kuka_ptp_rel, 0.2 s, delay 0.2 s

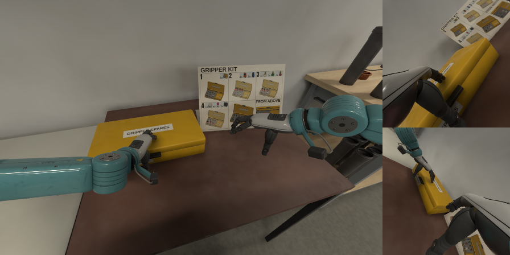R joints 80 92 -75 132 84 -34 4, 442 -280 152, 21 16 -96, 76 60 26, 96, tips 15 -12 123, 21 105 125, 4 106 125. L joints 94 31 -106 118 15 -67 92, 537 40 73, 35 -9 -93, -88 30 -36, 96, tips 15 11 123, 22 -111 122, 5 -112 124. Torso joints 253. Base. Head -14 41. Camera 171 -21 495, 73 -19 -66, -25 -97 0

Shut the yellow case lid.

R: PTP_REL {A1 -0.01, A2 -0.13, A3 -0.02, A4 -0.18, A5 0.07, A6 -0.02, A7 -0.09}
L: PTP_REL {A1 2.11, A2 -0.89, A3 0.51, A4 -3.18, A5 10.02, A6 2.50, A7 -5.54}
L: SET_index({index_x -0.1, index_y 4.2, index_z 1.7})
L: SET_middle({middle_x -0.7, middle_y 4.6, middle_z 1.4})
